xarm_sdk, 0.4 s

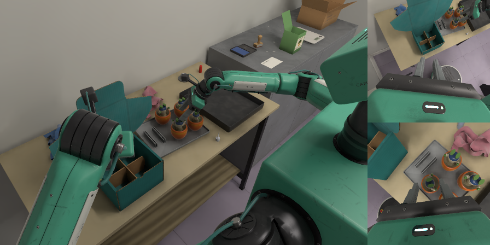R 663 -151 151, 36 41 -84, 75 -66 -1, 55. L 429 296 434, 48 -33 -82, -56 -83 1, 22. Base. Camera 31 467 906, 52 -52 -68, -68 -74 4
right.set_servo_cartesian([663.1, -150.8, 150.7, -179.5, -33.1, 48.2])
right.set_gripper_position(425)
left.set_servo_cartesian([429.2, 295.6, 433.5, 179.6, -35.3, -34.0])
left.set_gripper_position(171)
base.move(0.0, 0.0, 0.0)

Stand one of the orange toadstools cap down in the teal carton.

right.set_servo_cartesian([671.4, -141.6, 103.4, -179.6, -33.1, 48.2])
left.set_servo_cartesian([429.6, 295.6, 433.4, 179.6, -35.3, -34.0])
base.move(-0.1, 0.2, 0.0)
